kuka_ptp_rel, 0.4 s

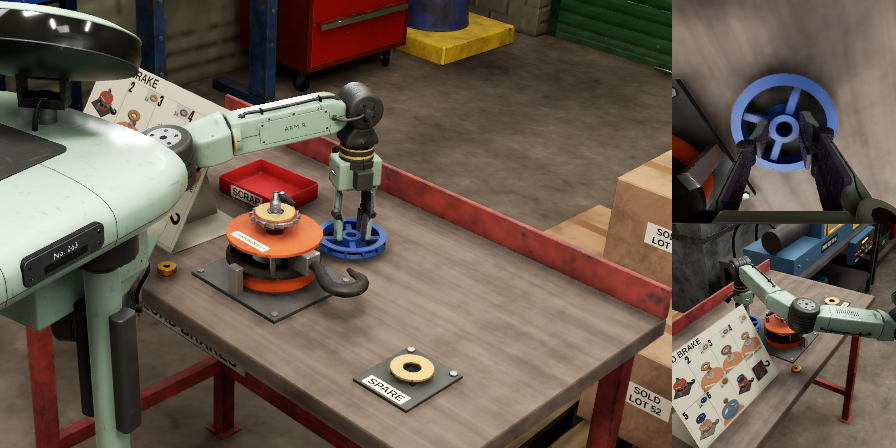R joints -30 100 86 66 -98 -97 88, 858 -40 36, 0 0 -100, 82 -58 0, 38. Torso joints 608. Base. Camera -751 -965 1009, 76 45 -46, 53 -84 5

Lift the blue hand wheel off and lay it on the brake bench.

PTP_REL {A1 0.03, A2 -0.31, A3 0.12, A4 0.07, A5 0.17, A6 0.16, A7 -0.04}
GRIP(52.9)
